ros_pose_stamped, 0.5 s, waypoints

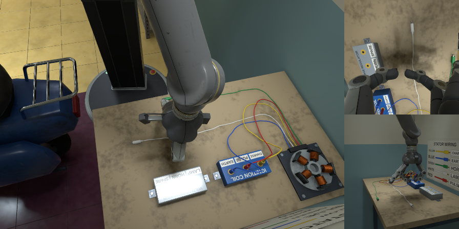R 598 251 96, 1 -8 -100, -100 2 -2, 13, tips 0 -20 157, 30 125 157, 0 17 160, -30 124 158. Camera 824 208 674, -47 6 -88, 5 100 4
pose: {position: {x: 0.5981, y: 0.2507, z: 0.0965}, orientation: {x: 0.701, y: -0.712, z: 0.035, w: 0.024}}
gripper: {position: 0.0134}
thumb: {thumb_x: 0.0000, thumb_y: -0.0197, thumb_z: 0.1573}
index: {index_x: 0.0303, index_y: 0.1250, index_z: 0.1566}
middle: {middle_x: 0.0000, middle_y: 0.0170, middle_z: 0.1600}
ring: {ring_x: -0.0303, ring_y: 0.1239, ring_z: 0.1578}

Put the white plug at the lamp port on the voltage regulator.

pose: {position: {x: 0.5697, y: 0.1815, z: 0.0678}, orientation: {x: 0.736, y: -0.616, z: 0.162, w: 0.228}}
gripper: {position: 0.0137}
thumb: {thumb_x: 0.0000, thumb_y: -0.0202, thumb_z: 0.1574}
index: {index_x: 0.0303, index_y: 0.1249, index_z: 0.1567}
middle: {middle_x: 0.0000, middle_y: 0.0169, middle_z: 0.1601}
ring: {ring_x: -0.0303, ring_y: 0.1250, ring_z: 0.1570}
